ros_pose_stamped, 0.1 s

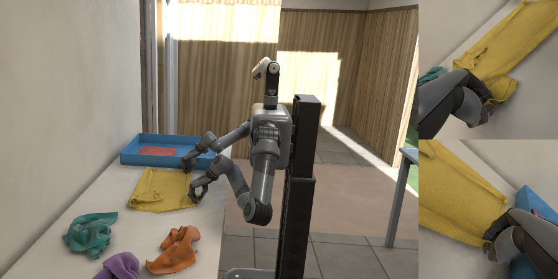R 450 -244 817, 0 0 -100, 100 -1 0, 0, tips 17 45 120, 24 57 124, 6 57 123, -13 54 121. L 355 78 817, 0 0 -100, -100 1 0, 0, tips 17 -43 120, 24 -58 124, 6 -57 123, -13 -55 121. Base. Camera 186 1628 1605, 8 -95 -30, -100 -9 3
right_pose: {position: {x: 0.4498, y: -0.2435, z: 0.8169}, orientation: {x: 0.711, y: 0.703, z: 0.001, w: 0.002}}
right_gripper: {position: 0.0000}
right_thumb: {thumb_x: 0.0172, thumb_y: 0.0452, thumb_z: 0.1196}
right_index: {index_x: 0.0244, index_y: 0.0574, index_z: 0.1240}
right_middle: {middle_x: 0.0056, middle_y: 0.0569, middle_z: 0.1231}
right_ring: {ring_x: -0.0132, ring_y: 0.0538, ring_z: 0.1212}
left_pose: {position: {x: 0.3547, y: 0.0783, z: 0.8166}, orientation: {x: -0.705, y: 0.709, z: 0.000, w: 0.001}}
left_gripper: {position: 0.0000}
left_thumb: {thumb_x: 0.0167, thumb_y: -0.0429, thumb_z: 0.1199}
left_index: {index_x: 0.0245, index_y: -0.0577, index_z: 0.1238}
left_middle: {middle_x: 0.0056, middle_y: -0.0569, middle_z: 0.1227}
left_ring: {ring_x: -0.0133, ring_y: -0.0553, ring_z: 0.1213}
base: {forward: 0.0000, left: 0.0000, turn_left: 0.000}

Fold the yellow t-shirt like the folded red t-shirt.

right_pose: {position: {x: 0.4517, y: -0.2436, z: 0.8158}, orientation: {x: 0.711, y: 0.703, z: 0.000, w: 0.002}}
right_thumb: {thumb_x: 0.0212, thumb_y: 0.0671, thumb_z: 0.1087}
right_index: {index_x: 0.0229, index_y: 0.0388, index_z: 0.1159}
right_middle: {middle_x: 0.0056, middle_y: 0.0497, middle_z: 0.1200}
right_ring: {ring_x: -0.0133, ring_y: 0.0531, ring_z: 0.1212}
left_pose: {position: {x: 0.3571, y: 0.0783, z: 0.8146}, orientation: {x: -0.705, y: 0.709, z: 0.002, w: 0.000}}
left_thumb: {thumb_x: 0.0207, thumb_y: -0.0659, thumb_z: 0.1088}
left_index: {index_x: 0.0225, index_y: -0.0395, index_z: 0.1166}
left_middle: {middle_x: 0.0056, middle_y: -0.0503, middle_z: 0.1206}
left_ring: {ring_x: -0.0133, ring_y: -0.0530, ring_z: 0.1213}
base: {forward: 0.0003, left: 0.0000, turn_left: 0.000}
